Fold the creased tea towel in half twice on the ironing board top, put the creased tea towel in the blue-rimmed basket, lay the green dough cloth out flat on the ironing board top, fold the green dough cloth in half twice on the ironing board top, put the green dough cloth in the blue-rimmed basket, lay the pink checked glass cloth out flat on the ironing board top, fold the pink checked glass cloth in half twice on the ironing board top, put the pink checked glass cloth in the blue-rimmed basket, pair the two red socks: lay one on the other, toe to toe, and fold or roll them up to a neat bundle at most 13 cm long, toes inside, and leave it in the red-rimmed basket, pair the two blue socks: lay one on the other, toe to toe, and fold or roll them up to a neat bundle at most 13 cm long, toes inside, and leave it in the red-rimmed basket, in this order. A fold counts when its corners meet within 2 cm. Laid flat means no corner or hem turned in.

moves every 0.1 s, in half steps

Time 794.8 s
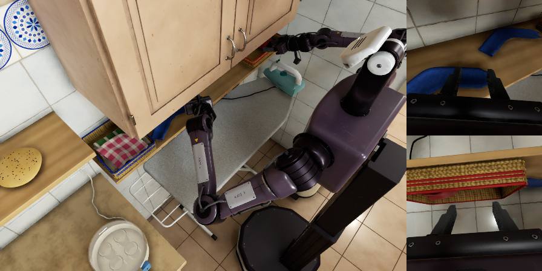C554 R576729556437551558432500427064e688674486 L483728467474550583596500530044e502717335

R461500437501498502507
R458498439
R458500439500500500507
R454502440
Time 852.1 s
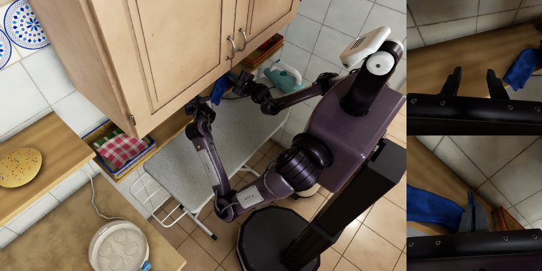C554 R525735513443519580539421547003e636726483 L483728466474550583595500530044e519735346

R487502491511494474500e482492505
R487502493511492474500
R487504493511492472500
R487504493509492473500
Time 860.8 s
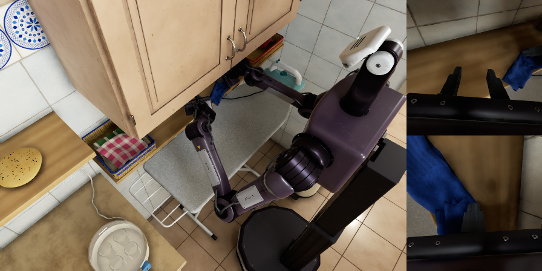C554 R514747513461581544447441561000e615737460 L483728466474550583595500530044e519734345

R508500494
R512500492
R512498492
R510498493
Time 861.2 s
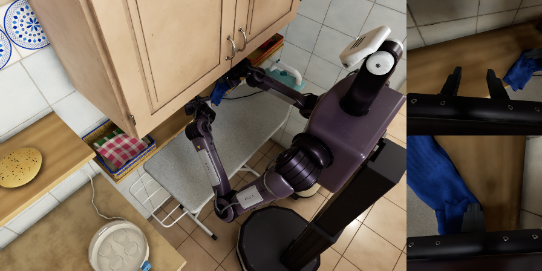C554 R516747512461581544447441561000e616738460 L483728466474550583595500530044e519735345

R510498493
R508498494
hold
hold
hold
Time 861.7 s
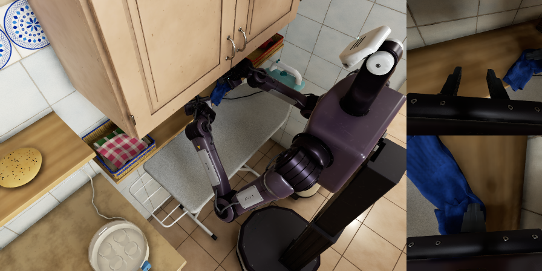C554 R517747511461581544447441561000e618738460 L483728466474550583595500530044e519734345

R500498500
R497498504
R496498505
R495498507
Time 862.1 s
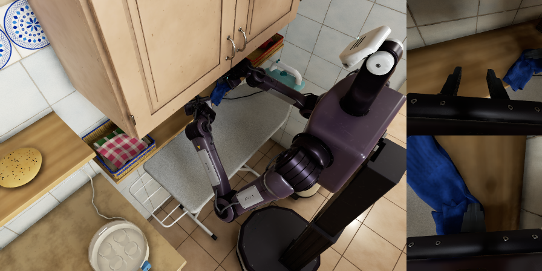C554 R515747512461581544447441561000e617738460 L483728466474550583595500530044e519734345

R495498507
R495498507
R495496507
R496494505
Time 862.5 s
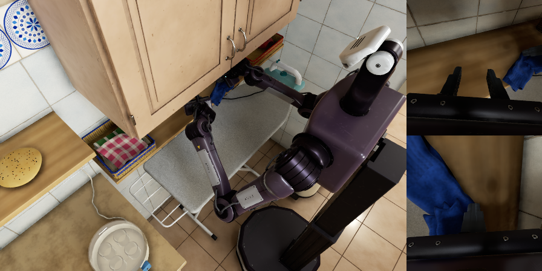C554 R513747514461581544447441561000e615737460 L483728466474550583595500530044e519734345

R499490503
R501488502
R502486499
R504488498
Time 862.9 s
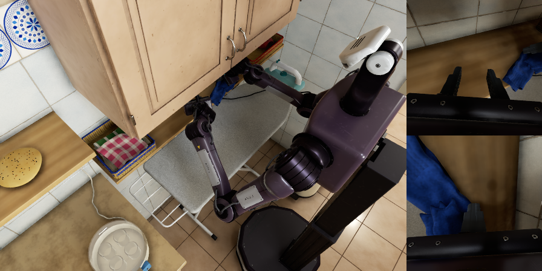C554 R513745514461581544447441561000e613736461 L483728466474550583595500530044e519735345

R505488497
R505490497
R504494498
hold
hold
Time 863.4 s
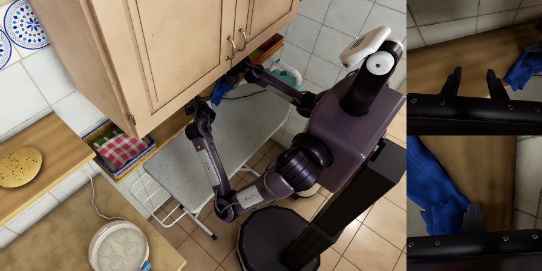C554 R513743514461581544447441561000e613736461 L483728466474550583595500530044e519735345

hold
hold
hold
R504500500
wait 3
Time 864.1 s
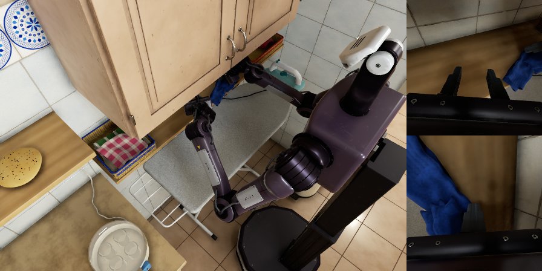C554 R514744514461581544447441561000e613736461 L483728466474550583595500530044e519734345

R511490490504498503500 L504500503500502500500
R520484481508498507510 L505500506500504500493
R528480477513496512509 L510500511500508500500
R533480472514496515512 L514500515501512502488
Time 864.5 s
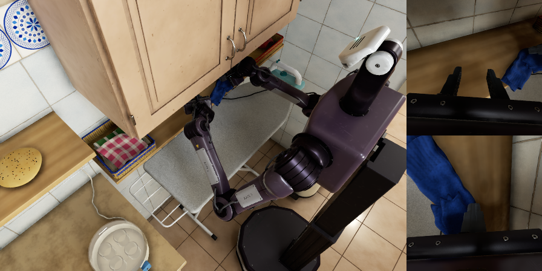C554 R518740510455575549449433555000e620738461 L484728468478550584597500525044e519734347

R534488469515496517500 L514502520501514502500
R531496468517494516509 L516504523500514500490
R528502470518494518500e575494524 L518502527500516500500
R524506472519494520513 L519502528500518500496
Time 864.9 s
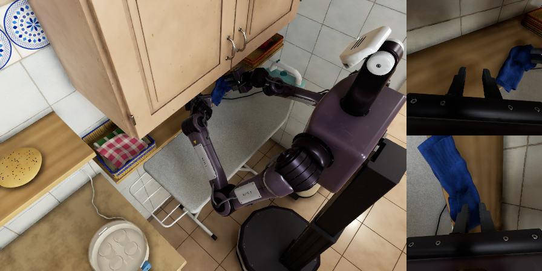C554 R524740503443561556457420543021e638738466 L487729474488549586599500513024e517733350

R522510473518494518500 L520504530503518501500
R520510478518494518500 L523504531503518501496
R516510483516494519500 L523504533502520499500e495492538
R512512485515494517505 L525506536502522499495
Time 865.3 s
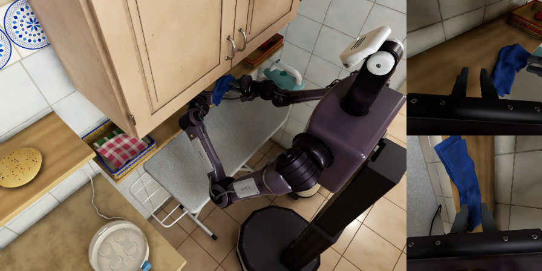C554 R528742499433544560468410530026e650731476 L492731482502548588600500498015e516731357

R511514486514494515500 L528508542500524500500
R510514488514496515500 L530508545501526502496
R509514491514496515500 L531510547503526501500
R507512492513494516506 L533512546502524499497
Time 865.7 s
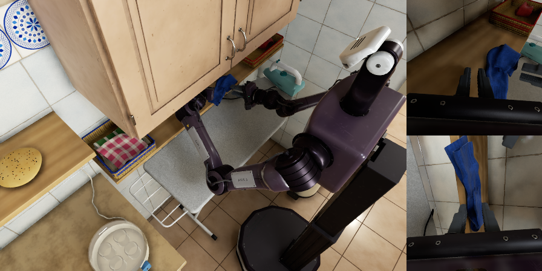C554 R530746497427529561478404519032e655730476 L498733493519547586598500479007e513726367

R504512494512496514500 L533512544502524499500
R502510495510496511500 L534514541500522500500
R499506498506498508500 L532516537500516500500
R499508498505500504500 L532518537500512500493e510480546
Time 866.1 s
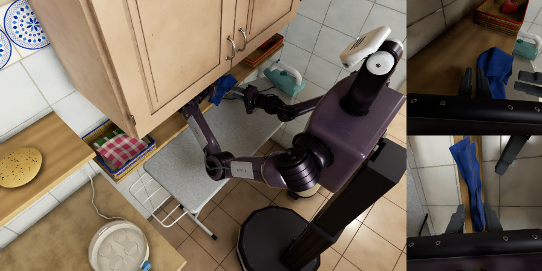C554 R530748497423520561485402513032e656730475 L505737503532547582593500464000e512720377

R497506499504500503500 L532518536500512500500e514478549
R496504502 L532518533500510500500
R496502502501500502500 L529516526501508502500
R496500502 L520512517501506502500
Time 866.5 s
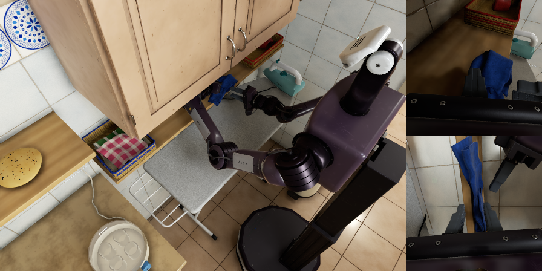C554 R529749498423518562486402511032e656731474 L512742510538547580590500457000e515717386

R497500499501500502500 L510504506
L504500498
hold
hold
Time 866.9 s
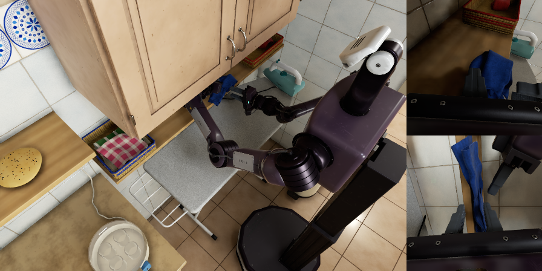C554 R528749498423517562487401511032e655731474 L513742511538547580590500457000e515716387

hold
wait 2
R500496496
L503498496
R500498496
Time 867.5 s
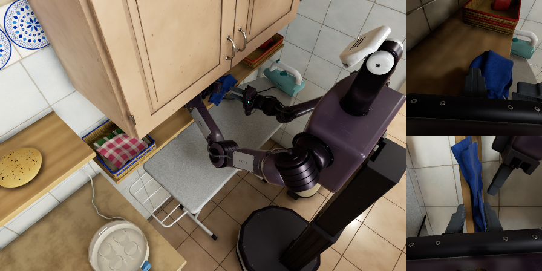C554 R528749498423517562487401511032e655731474 L513742511538547580590500457000e515716387

hold
hold
R496498502 L501498497
R492496506 L501500497
R492494506 L501504497
